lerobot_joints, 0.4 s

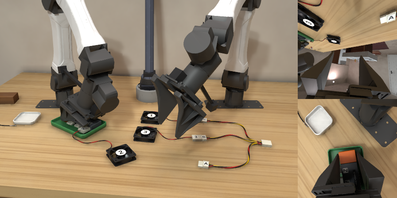R joints 38 9 130 67 99 -19, 185 -254 823, -24 -39 -89, -85 52 0, 51. L joints 30 4 116 18 68 -22, 388 53 894, 35 -64 -69, 88 48 0, 75. Camera 1000 4 1240, -91 -1 -41, -1 100 0
{"right_j1.pos": 38.0, "right_j2.pos": 9.4, "right_j3.pos": 129.6, "right_j4.pos": 67.0, "right_j5.pos": 99.2, "right_j6.pos": -18.6, "right_grip.pos": 68, "left_j1.pos": 30.3, "left_j2.pos": 3.6, "left_j3.pos": 116.4, "left_j4.pos": 17.8, "left_j5.pos": 68.1, "left_j6.pos": -22.2, "left_grip.pos": 99}

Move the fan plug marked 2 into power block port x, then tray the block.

{"right_j1.pos": 32.3, "right_j2.pos": 5.3, "right_j3.pos": 121.0, "right_j4.pos": 74.5, "right_j5.pos": 99.0, "right_j6.pos": -18.0, "right_grip.pos": 68, "left_j1.pos": 39.7, "left_j2.pos": 12.3, "left_j3.pos": 109.7, "left_j4.pos": 18.7, "left_j5.pos": 76.3, "left_j6.pos": -16.1, "left_grip.pos": 99}
